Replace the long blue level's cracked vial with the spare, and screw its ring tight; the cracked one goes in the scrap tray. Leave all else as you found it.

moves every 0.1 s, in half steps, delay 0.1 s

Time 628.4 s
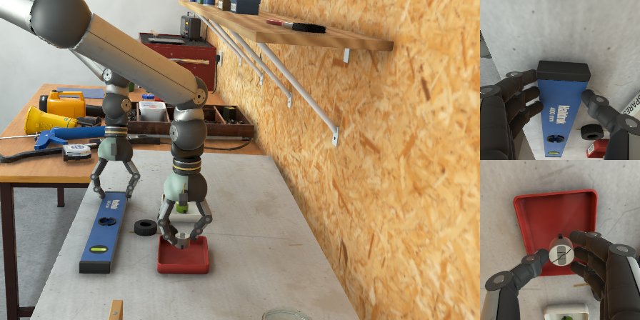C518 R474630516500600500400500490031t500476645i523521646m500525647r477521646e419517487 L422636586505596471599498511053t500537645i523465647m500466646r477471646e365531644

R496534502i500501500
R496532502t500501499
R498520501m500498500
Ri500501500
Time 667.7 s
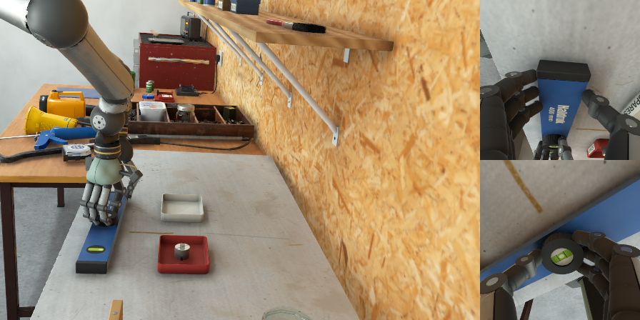C518 R426634543499600500452499412047t500470644i523524645m500535647r477527646e418517485 L422636586504596471599499511054t500537645i523465647m500466647r477471646e365530644

R496500502503602501500t500522493i500494498r500490497
R496502502503604501500
R496502502502604499500e494514496
R497500504500604500500t500521494i500495499m500481496r500491498
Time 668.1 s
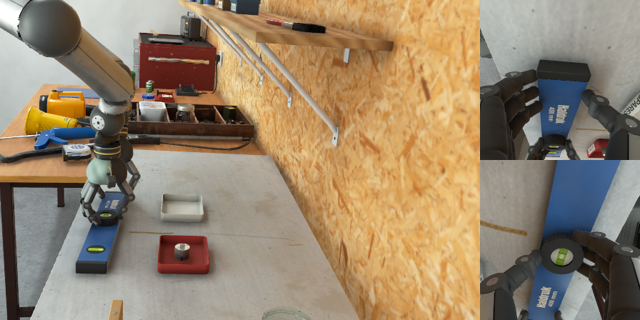C518 R426634542500600500402500479048t500469644i523524645m500535647r477527646e416521482 L422636586504596471599499511054t500537645i523465647m500466647r477471646e365531644

R497502504501604502500
R497502504502602499500t500522494
R497500504502604499500i500494499
R497502504500604500500e495512498
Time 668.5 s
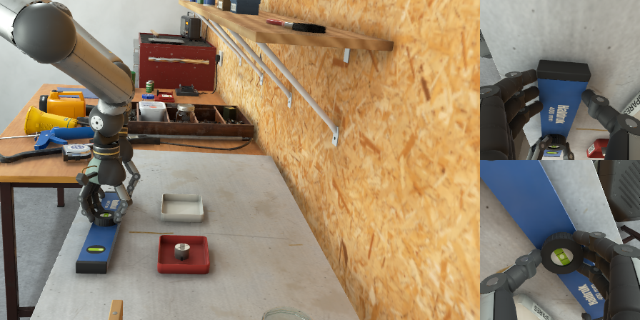C518 R426634542500600500411500545048t500469644i523524645m500535647r477527646e414523481 L422636586504596471599499511054t500537645i523465647m500466647r477471646e365531644

R497502504500602500500
R497502504500602500500
R497502504502604499500
R497502504502604499500e495512498
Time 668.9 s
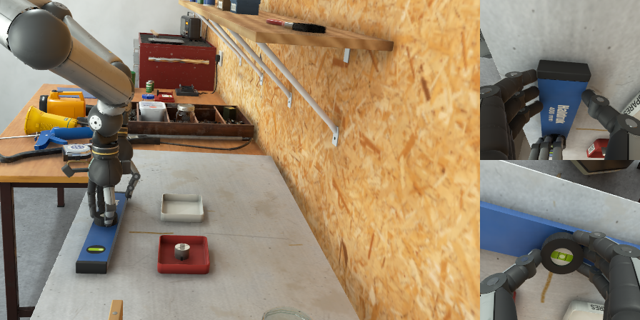C518 R425634542500600500466500594048t500469644i523524645m500534647r477527646e412526480 L422636586504596471599499511054t500537645i523465647m500466647r477471646e365531644

R497502504503604501500
R499502503501596502500
R499502503500560500500
hold
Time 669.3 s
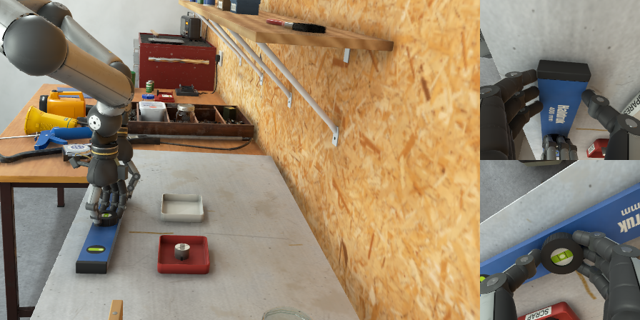C518 R425634542500600500537500593048t500469644i523524645m500535647r477527646e411528479 L422636586504596471599499511054t500537645i523465647m500466647r477471646e365531644

hold
R500502500500500500500
hold
R499502503500506500500
R498502501500542500500t500521494
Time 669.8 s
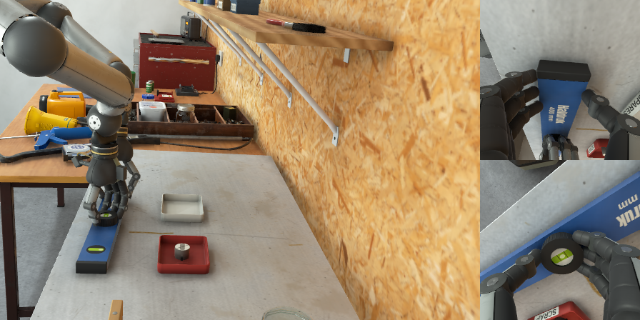C518 R425634542500600500542500591048t500469644i523524645m500535647r477527646e411529479 L422636586504596471599499511054t500537645i523465647m500466647r477471646e365531644

R498502501502574499500
R498502501500556500500
hold
hold
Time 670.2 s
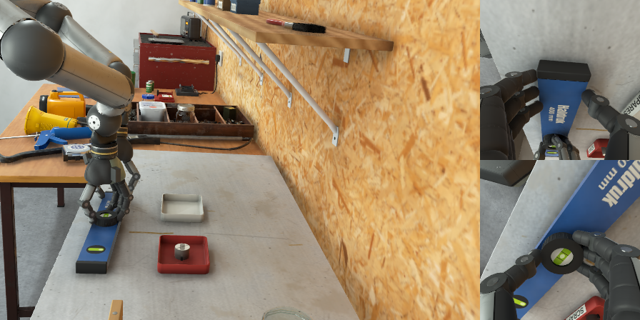C518 R425634543500600500571500570048t500469644i523524646m500535647r477527646e410531478 L422636586504596471599499511054t500537645i523465647m500466647r477471646e365531644

hold
R498502501500542500500e501500502
R498502501500578500500
R498502501500558500500
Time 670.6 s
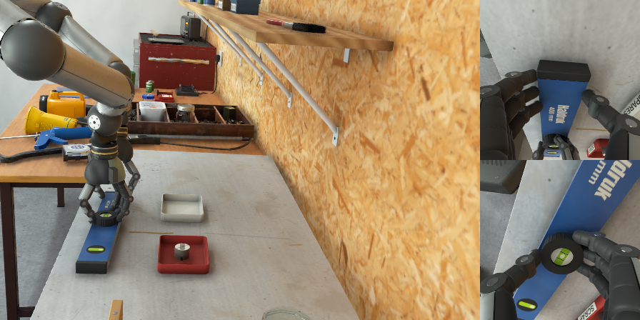C518 R425634543500600500589500546048t500469644i523524646m500535647r477527646e409531478 L422636586504596471599499511054t500537645i523465647m500466647r477471646e365531644

hold
R497502499500504500500
hold
hold
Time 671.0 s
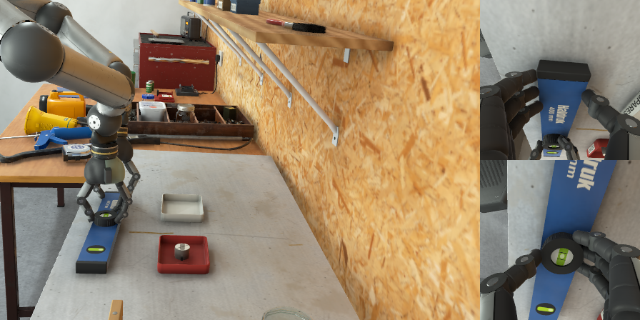C518 R425634543500600500593500537048t500469644i523524646m500535647r477527646e409531478 L422636586504596471599499511054t500537645i523465647m500466647r477471646e365531644

R497502499500536500500
R497502499500570500500
R497502499500552500500
R497502499500518500500
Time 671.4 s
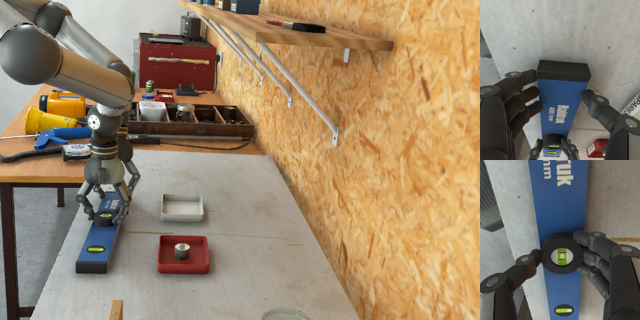C518 R425634543500600500600500507048t500469644i523524646m500535647r477527646e408533478 L422636586504596471599499511054t500537645i523465647m500466647r477471646e365531644

hold
hold
R497500499t500510498i500497499m500490499r500495499
R497498499498492501500t500501500i500499500m500499500r500499500
R496498497498454501500t500499500i500501500m500501500r500501500
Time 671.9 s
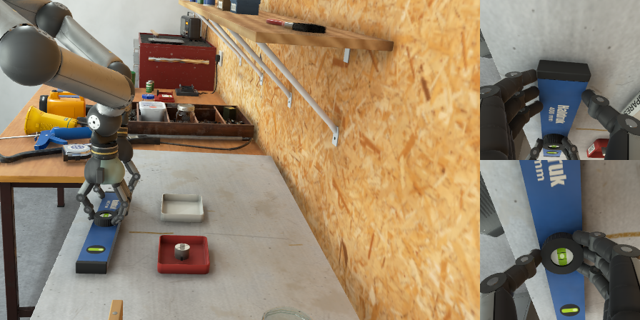C518 R425634543500600500600500504048t500469644i523525646m500535647r477527646e408533478 L422636586504596471599499511054t500537645i523465647m500466647r477471646e365531644

R496498497499412498500
R499498498501392497500t500499500i500501500m500501500r500501500e510482502
R499498498499386498500i500501500r500501500
R500498500499388498500t500495500i500505500m500504500r500506500
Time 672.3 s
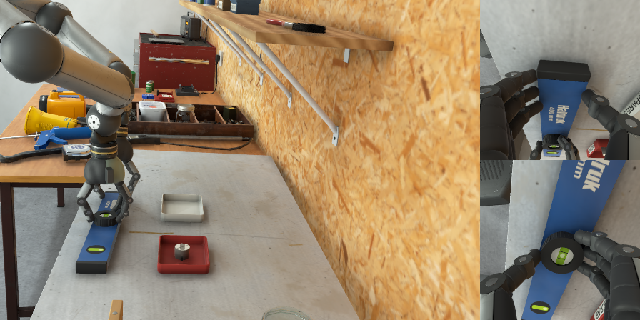C518 R425634542500600500584500554052t500467645i523527646m500537647r477529646e409531478 L422636586504596471599499511054t500537645i523465647m500466647r477471646e365531644

R501498502500390500500t500491500i500513500m500507500r500510500
R501498502500390500500t500490500i500514500m500509500r500511500
R500500500499390498500m500505499r500508500e512484507
R501498502499390498500
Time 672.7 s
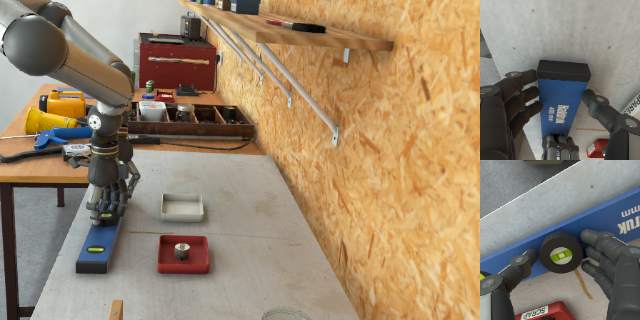C518 R425634542500600500517500599065t500460645i523537646m500543647r477537646e411528479 L422636586504596471599499511054t500537645i523465647m500466647r477471646e365530644

R501498502499390498500i500502501m500499500
R501498502500388500500m500498500
R498498501500390500500m500497500
R500498504499390498500m500498500
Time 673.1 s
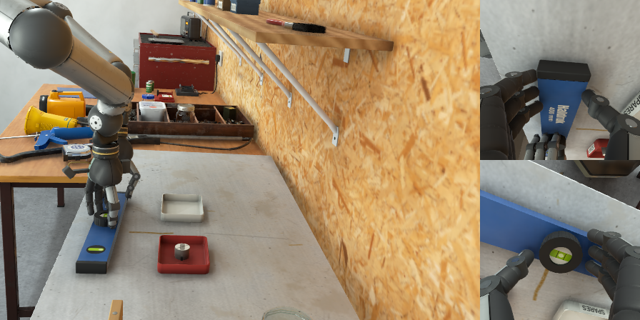C518 R426634542500600500439500580070t500457645i523542647m500544646r477541646e413525480 L422636586504596471599499511054t500537645i523465647m500466647r477471646e365531644

R499500503499390498500e512486514
R499498503499388498500
R499498503500388500500
R497498504500388500500
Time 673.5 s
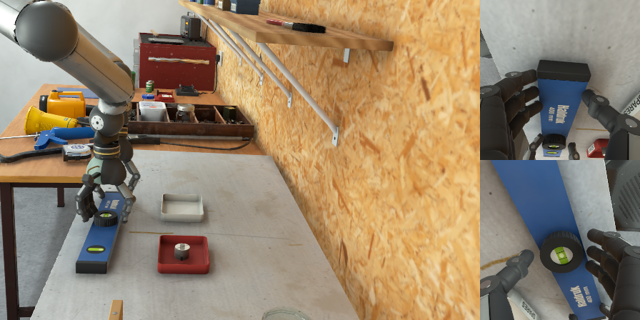C518 R426634543500600500400500510068t500457645i523542647m500542646r477541646e415522481 L422636586504596471599499511054t500537645i523465647m500466647r477471646e365531644

R499498503499390498500
R496498502499390498500e512484514
R496498502500390500500
R496498500500390500500
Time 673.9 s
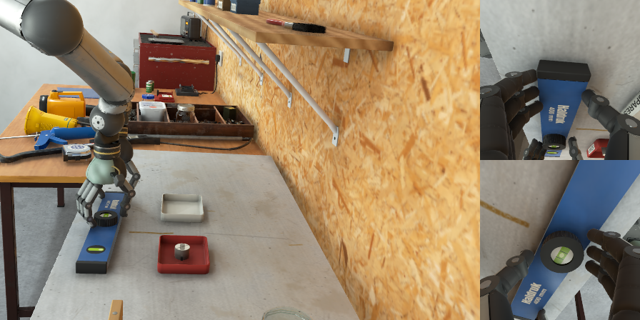C518 R426634543499600500433500425068t500457645i523542647m500542646r477541646e417518484 L422636586504596471599499511054t500537645i523465647m500466647r477471646e365531644

R496498500499392498500
R496498502501390497500e511480513
R497500499500390500500
R497498499500388500500
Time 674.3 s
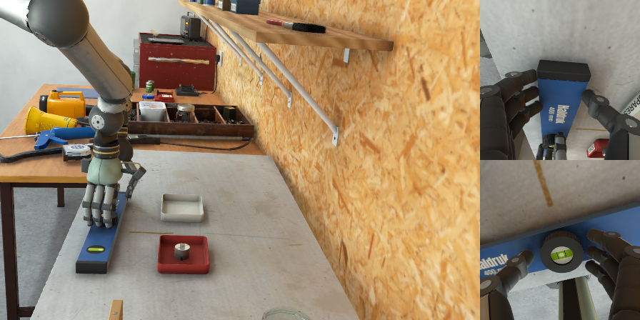C518 R426634543500600500498500400068t500457645i523542647m500542646r477541646e419516485 L422636586504596471599499511054t500537645i523465647m500466647r477471646e365531644

R497498499499398498500
R498498501499436498500
R498498501500478500500
R498498501
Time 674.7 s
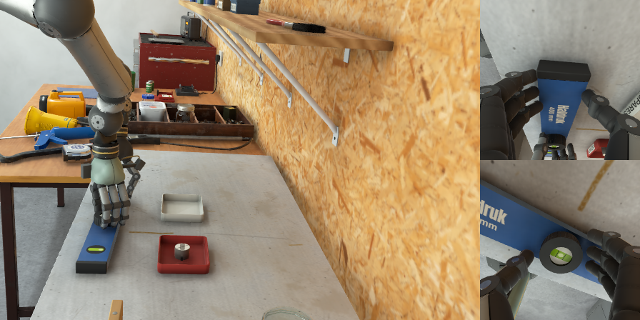C518 R426634543500600499563500422068t500457645i523542647m500542646r477541646e420513488 L422636586504596471599499511054t500537645i523465647m500466647r477471646e365531644

hold
Rt500502500i500499499m500498500r500498500
Rt500505500i500495499m500495500r500495500
Rt500509500i500492499m500491500r500491500
Rt500511500i500490500m500489500r500489500
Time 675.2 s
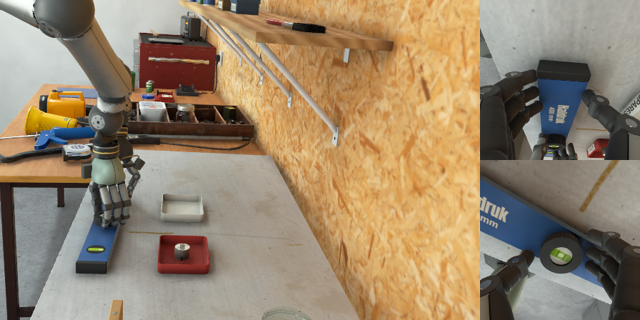C518 R426634543500600500563500423065t500458645i523541646m500541646r477540646e420513487 L422636586504596471599499511054t500537645i523465647m500466647r477471646e365531644

Rt500512500i500489500m500488500r500489500
Rt500502500i500500501m500499500r500500501
Rt500509498i500498500m500495499r500499500
Rt500519494i500494498m500489497r500494498
